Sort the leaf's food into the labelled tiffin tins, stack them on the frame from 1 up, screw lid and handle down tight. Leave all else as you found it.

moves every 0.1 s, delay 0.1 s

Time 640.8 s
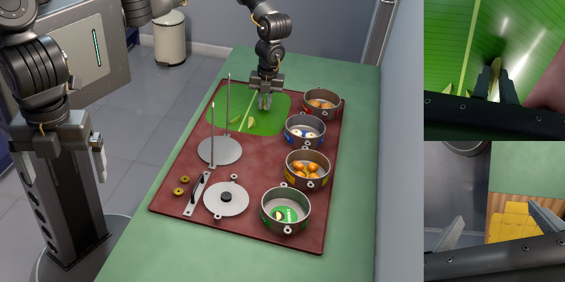C540 R440629378500600500600500502110e378546369 L548711549500600499598500479017e519617596

L502479474501503500500e514490484
L503484459501504500500e523486470
L504487447501505500500
L504490444500505501500
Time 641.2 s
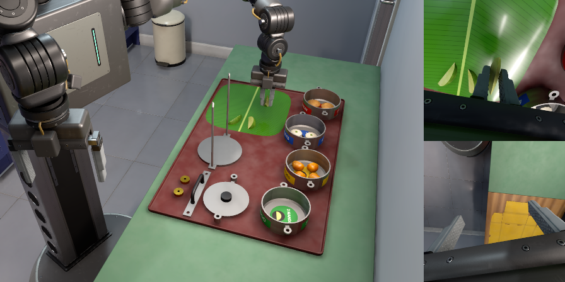C540 R440629379500600500600500502110e378547369 L549703537501600500597499475017e527612585

L504491441500505501500
L503492443500505500500
L503493443500505500500
L503494443500504500500
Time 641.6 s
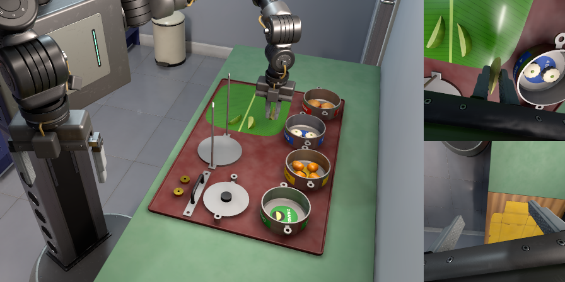C540 R440629378500600500600500502110e378546369 L551699513500600500595500468017e537608564

L504495441499504500500
L504495441499505500500e510492444
L503495443500505500500
L503494443500505500500
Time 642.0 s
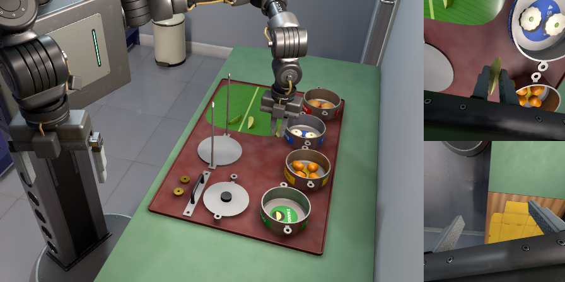C540 R440629378500600500600500502110e378546369 L552697489500600500592500462017e541605541

L503496443500504500500
L504496442500504499500
L504496441500505499500
L504497442500505500500
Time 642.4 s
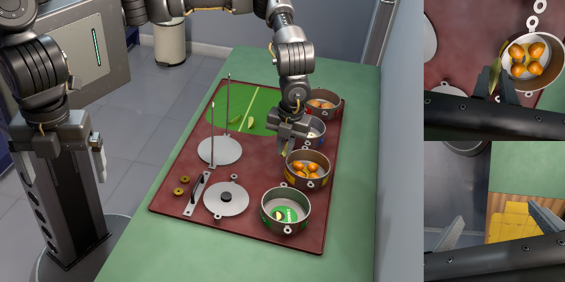C540 R440629378500600500600500502110e378546369 L554696465500600501590500456017e540605517

L503497442499505500500
L503498443499505500500
L504500446500505499500
L503503454500504499500
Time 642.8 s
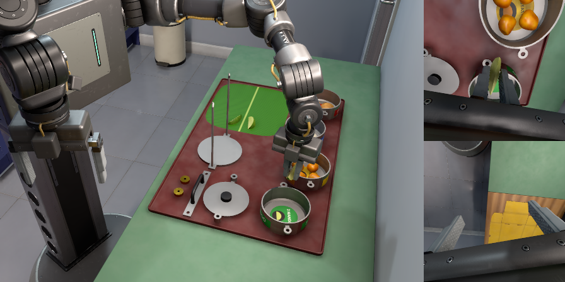C540 R440629378500600500600500502110e378546369 L555695441499600500586501450017e532607492

L502505467500503499500
L502507483
L502507495
hold
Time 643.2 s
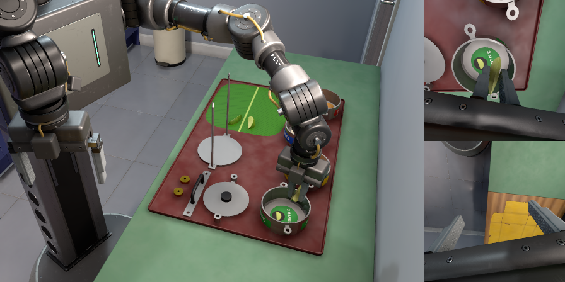C540 R440629378500600500600500502110e378546369 L555697430500600501585501447017e525611480

hold
hold
hold
L499507500
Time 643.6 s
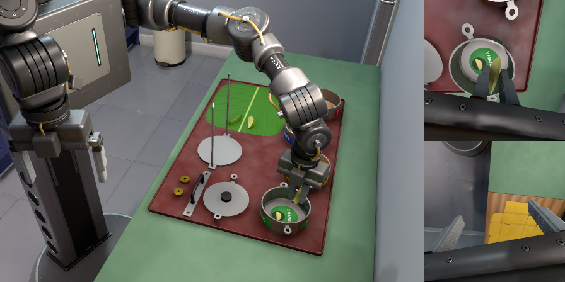C540 R440629378500600500600500502110e378546369 L556698430500600501585500447017e525611480

L498515500
L498524500499501500500
L499528500
L500526501
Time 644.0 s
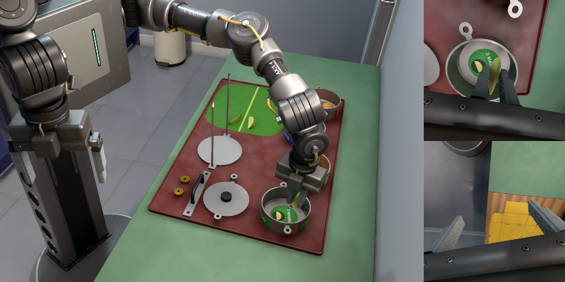C540 R440629378500600500600500502110e378546369 L555705430500600500584500446017e525617480

L500521500
L500513500
L499509500500500500511
hold
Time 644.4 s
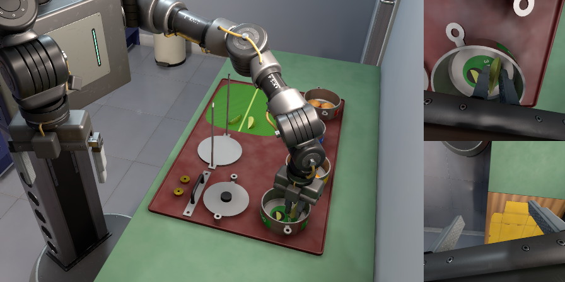C540 R440629378500600500600500502110e378546369 L555712430500600500584500446017e524621479

hold
hold
hold
hold
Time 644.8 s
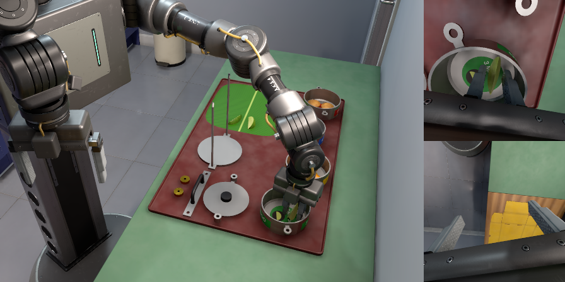C540 R440629378500600500600500502110e378546369 L555713430500600500584500446028e524622479

L500490500e502490501
L500479501e505481504
L501465504
L500459511500500500504
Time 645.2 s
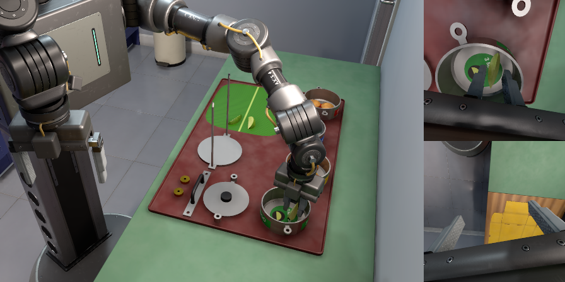C540 R440629378500600500600500502110e378546369 L555706430500600500584500446028e526615481

L502460525
L502469539
L503480550
L502488555
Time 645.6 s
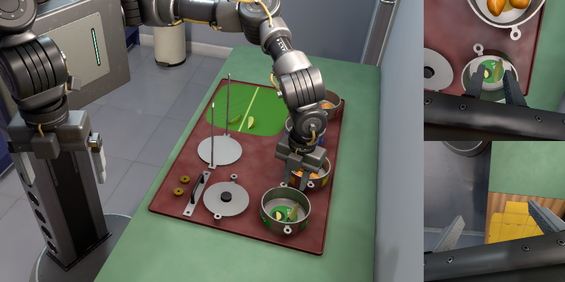C540 R440629378500600500600500502110e378546369 L556692444501600500584499446032e535604498

L502496557e517491559
L502500557e512493555
L501503557e509498555
L500504556500499501500
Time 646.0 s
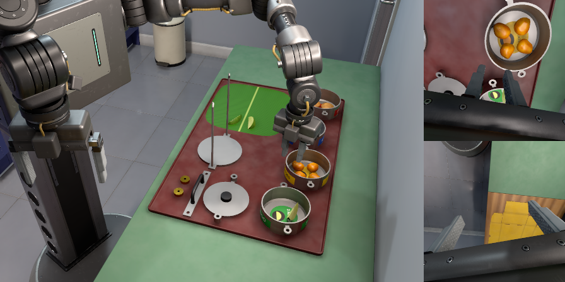C540 R440629378500600500600500502110e378547369 L557692467501600500584499446032e540602522

L500505557
L498506557501498502500
L494506556501497502500
L491505555501496502500
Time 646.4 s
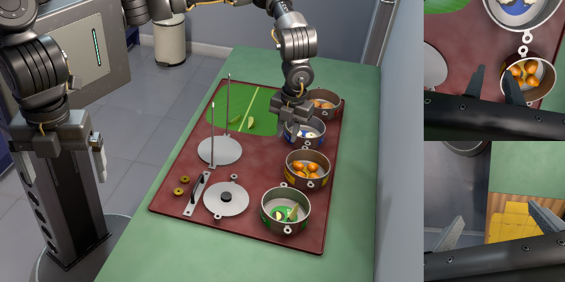C540 R440629379500600500600500502110e378546369 L556694490499600500586501448032e541604545

L486505554501494503500e491504551
L481505553501492505500e488503549
L474506550501489506500
L468506545502486507500
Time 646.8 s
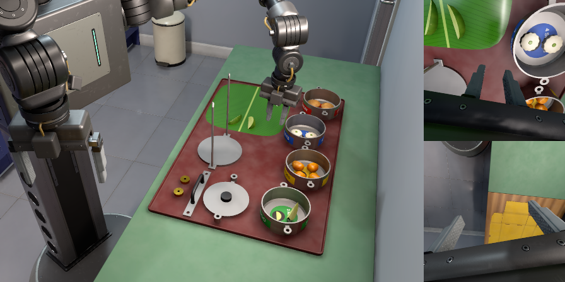C540 R440629378500600500600500502110e377547369 L548696512493600500591506458032e536606566

L464505540503485508500
L464506535504484509500
L467509530504484509500
L474511523504486508500
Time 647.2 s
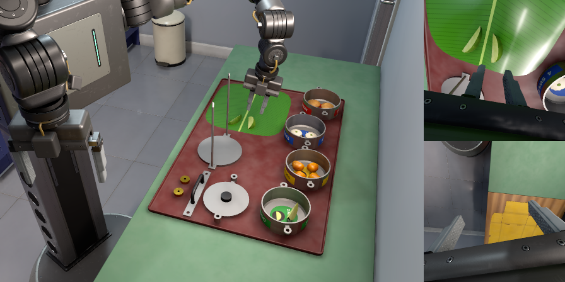C540 R440629378500600500600500502110e377547369 L534699527481598502596519480032e530610580

L484512513503490506500
L493511506502494503500
hold
hold
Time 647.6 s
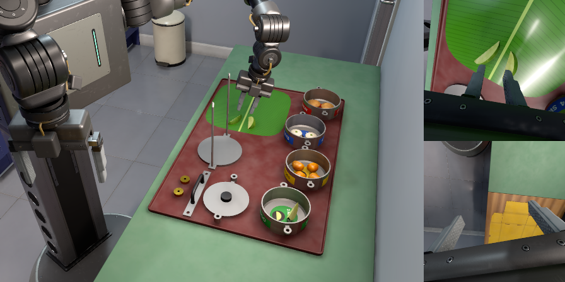C540 R440629378500600500600500502110e377547369 L530703531476597503597524490032e529613582

hold
L500500500
hold
L500504500500500501500
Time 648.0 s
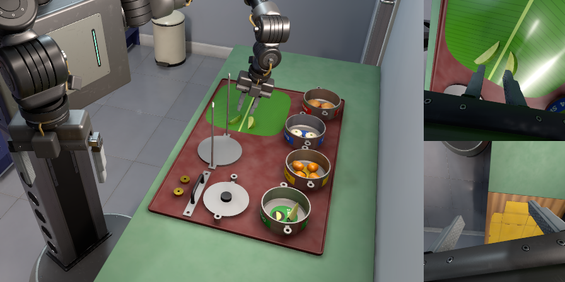C540 R440629378500600500600500502110e377547369 L530703531476597503597524490032e529613582

L500510499e503500496
L499515499500501501500e504502494
L500516499e504503495
L502513500500500499500
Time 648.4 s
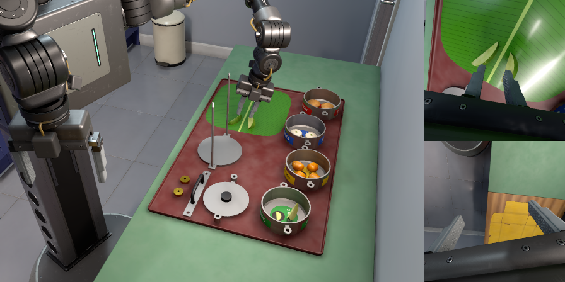C540 R440629378500600500600500502110e378546369 L530708530475597503596525489032e530614580

L505506500500500496500
L507500499499500495500
L509499499499500494500
L510499499499500494500
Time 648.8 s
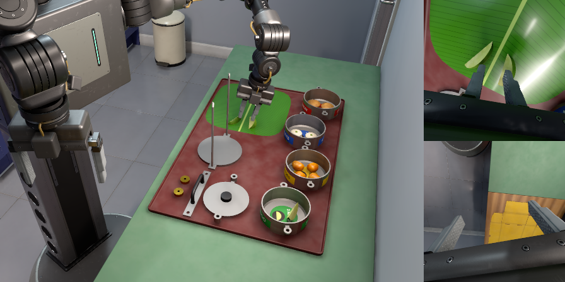C540 R440629378500600500600500502110e378546369 L532710530481598502598519489032e530614580

L510501499499500494500
L511503499499500494500
L511505499499500494500
L513505498499500493500
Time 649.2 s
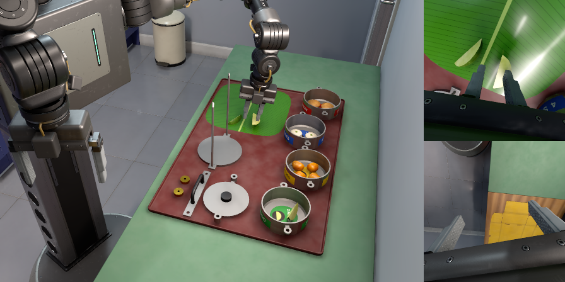C540 R440629378500600500600500502110e378546369 L537710530489599501599511489032e529614581

L516505498499500491500
L514503499500500492500
L508500499500500495500
hold
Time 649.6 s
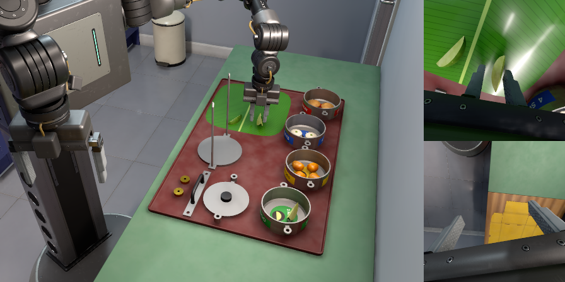C540 R440629378500600500600500502110e378546369 L542711529499600500599501489032e529614581

hold
L499500500
hold
hold
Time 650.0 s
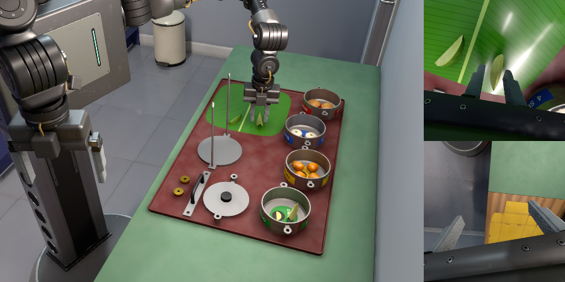C540 R440629378500600500600500502110e378546369 L542711529500600500599500489032e529614581

hold
hold
hold
hold
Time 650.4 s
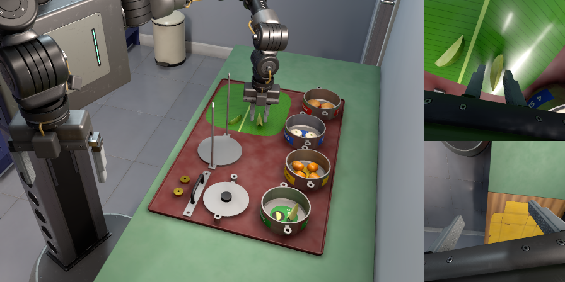C540 R440629378500600500600500502110e378546369 L542711529500600500599500489032e529614581

L501503500500500500497
L502507500
L502509500
L502508500500500500497
hold
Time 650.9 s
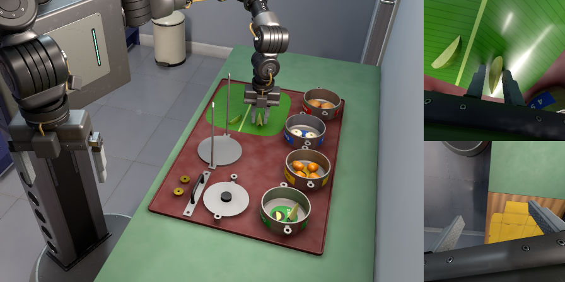C540 R440629378500600500600500502110e378546369 L542714529499600500599501489026e530616580

L500502500500500500497
hold
L500500500500500500497
hold
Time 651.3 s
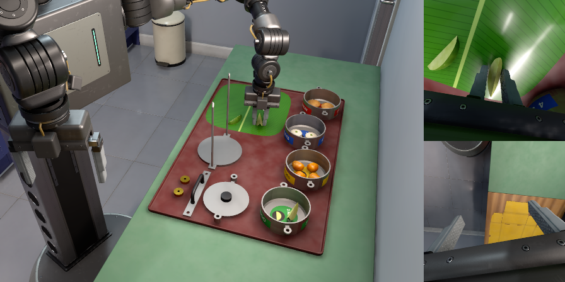C540 R440629378500600500600500502110e378546369 L543715529499600500599501489020e530616580

L500499500500500500497
hold
L500494500
L500485500
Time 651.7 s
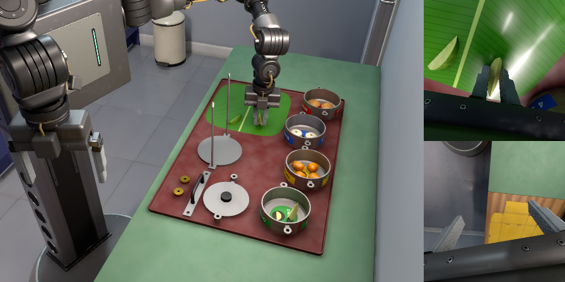C540 R440629378500600500600500502110e378546369 L543715529499600500599501489018e530615580

L500478496500503500500
L500476489500508500500
L501478476500515500500
L501481460500521500500e517484466
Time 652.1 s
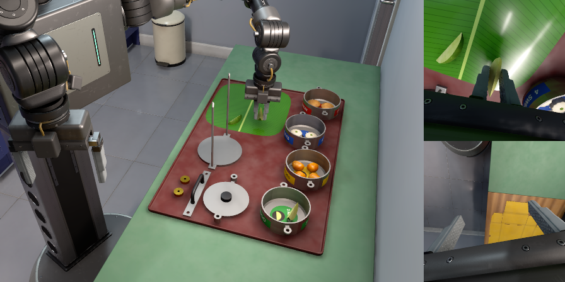C540 R440629379500600500600500502110e378546369 L543706526500600500598500482018e531612578

L502485448500525500500
L502488442500526500500
L501491442500525500500
L501491443499524500500
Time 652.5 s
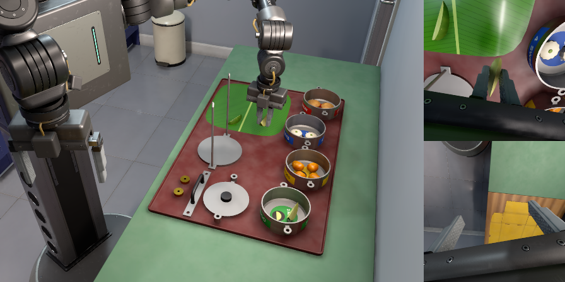C540 R440629378500600500600500502110e378546368 L543700505500600500586501449018e539607557

L501492443499524500500
L502493443500524500500e505490442
L502493442500525500500e502490442
L502493442500524499500e499492445
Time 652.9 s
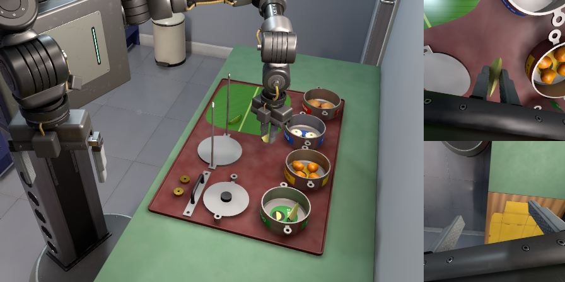C540 R440629379500600500600500502110e378547369 L544697482499600500564501423018e541604534

L502494441499524499500e495493443
L501496443499524500500
L502496442499525500500
L502496443500525500500
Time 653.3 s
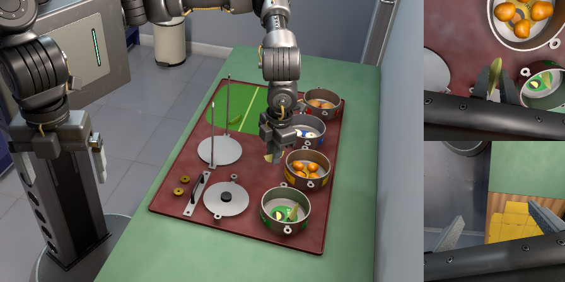C540 R440629378500600500600500502110e378546369 L545695458499600500533500406018e538601510

L501499447500524499500
L501502454499521499500
L501505467499516499500
L501507484500510500500
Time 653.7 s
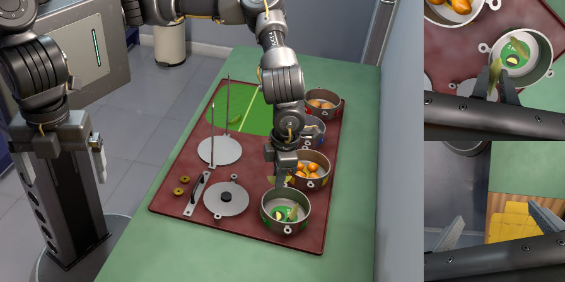C540 R440629378500600500600500502110e378546369 L545695437500600500502500400018e531603491

L501507495
hold
hold
hold
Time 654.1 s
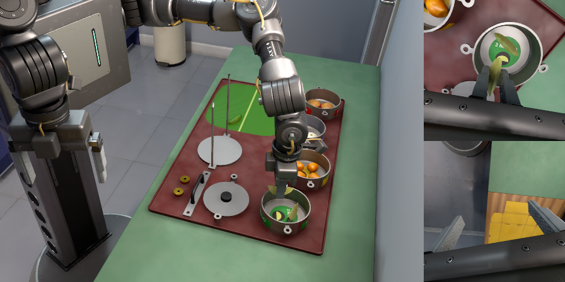C540 R440629378500600500600500502110e378546369 L546697434500600500496500400018e530604489

hold
L499507500
L500515500499500500500
L500524500
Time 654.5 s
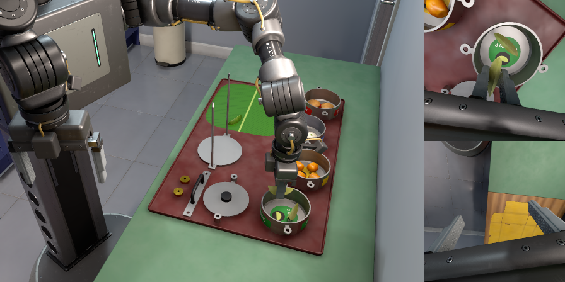C540 R440629378500600500600500502110e378546369 L545699434500600500496500400018e530606489

L501528500
L499527500
L499521500
L500513499
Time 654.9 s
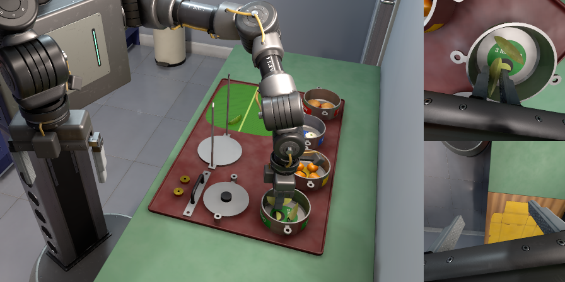C540 R440629378500600500600500502110e378546369 L545710434500600499496499400018e530613488

L500509500500500499511
hold
L500502500500500500500
L500500500
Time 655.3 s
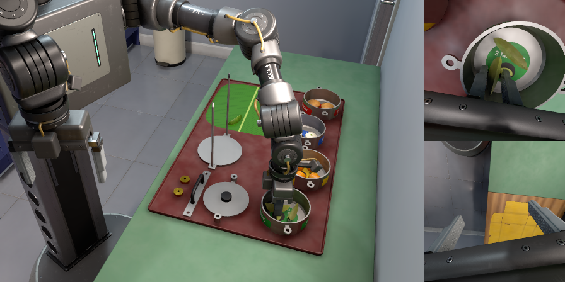C540 R440629378500600500600500502110e378546369 L545713434501600499496499400029e530615487

hold
hold
L500490500
L500479501
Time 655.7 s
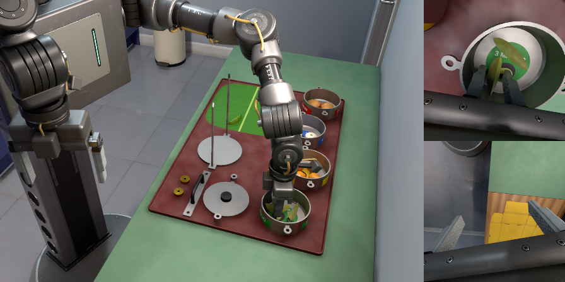C540 R440629378500600500600500502110e378546369 L545712434500600499496499400029e530614487

L500465505e504472510
L499459511500500500503
L500460525
L500469539
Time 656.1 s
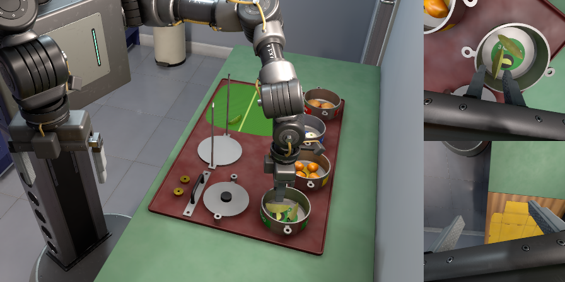C540 R440629378500600500600500502110e378546369 L545697439501600499496499400032e533603494

L501480550
L501489554
L501496558
L500499558e509495556
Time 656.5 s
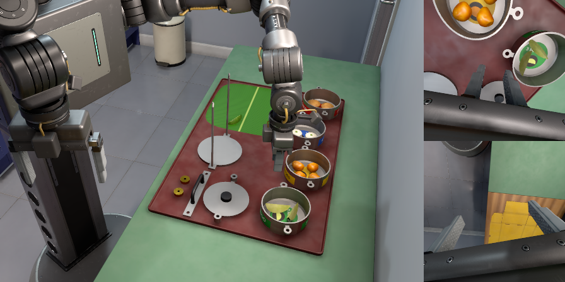C540 R440629378500600500600500502110e378546369 L546691460501600499496499400032e539597517

L499503557e505496552
L499504556e503501553
L498505556501499500500e500503552
L497505557500497500500
